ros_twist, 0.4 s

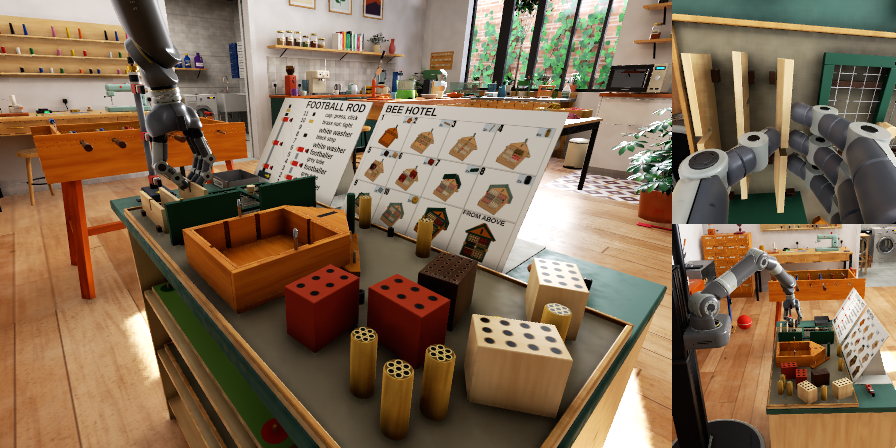R 544 508 97, 11 -1 -99, 99 -10 11, 5, tips 0 -15 175, 30 13 178, 0 13 178, -30 13 178. Camera 186 -328 309, 67 65 -36, 69 -72 0

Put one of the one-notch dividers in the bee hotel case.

twist: {linear: {x: 0.000, y: -0.001, z: 0.009}, angular: {x: 0.00, y: 0.00, z: 0.00}}
gripper: {position: 0.000}
thumb: {thumb_x: 0.000, thumb_y: 0.000, thumb_z: 0.000}
index: {index_x: 0.000, index_y: 0.000, index_z: 0.000}
middle: {middle_x: 0.000, middle_y: 0.000, middle_z: 0.000}
ring: {ring_x: 0.000, ring_y: 0.000, ring_z: 0.000}
